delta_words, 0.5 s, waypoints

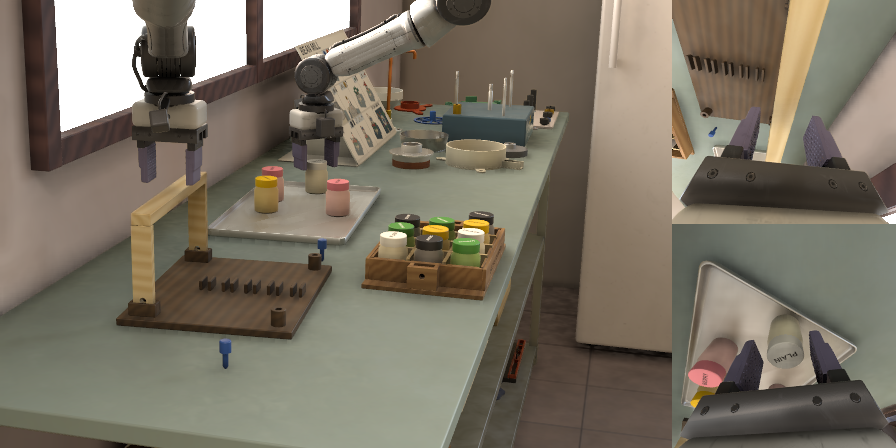R -32 473 2176, 0 100 0, 86 0 50, 58. L -229 360 1559, 0 100 0, -98 0 18, 55. Base. Camera 539, 0 27 96, 100 -2 0

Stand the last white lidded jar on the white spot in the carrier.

R right 0 tipaway 0 close 26 L left 1 up 1 tipaway 0 B500500500
